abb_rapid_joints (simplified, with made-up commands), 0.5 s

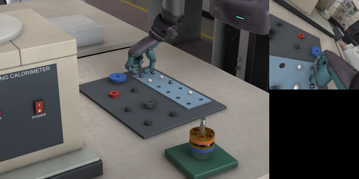R joints -14 73 -38 131 -22 -59 48, 386 -131 21, 0 1 -100, 96 -29 0, 8, tips 18 30 107, 18 63 108, 6 44 74, -10 40 66, -21 39 59. Torso joints 727. Base. Camera 1063 1104 631, -42 -80 -43, -88 47 -1
MoveAbsJ [-14.2,72.9,-37.9,130.9,-22.0,-58.7,48.1], v10, fine, tool0;
g_MoveTo 7.9;
Set_thumb [17.5,30.5,106.7];
Set_index [17.8,63.2,108.1];
Set_middle [6.3,43.5,74.4];
Set_ring [-9.9,40.2,66.4];
Set_little [-20.9,39.3,59.5];
Set_torso [726.9];
Set_base [0.0,0.0,0.0];

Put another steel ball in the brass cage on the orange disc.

MoveAbsJ [-13.7,75.1,-36.7,129.7,-20.2,-59.4,47.6], v30, fine, tool0;
g_MoveTo 1.8;
Set_thumb [17.4,32.0,106.0];
Set_index [18.6,57.6,107.3];
Set_middle [6.3,43.6,74.6];
Set_ring [-10.7,39.9,66.3];
Set_little [-21.1,39.6,59.3];
Set_base [-0.1,-0.2,0.0];
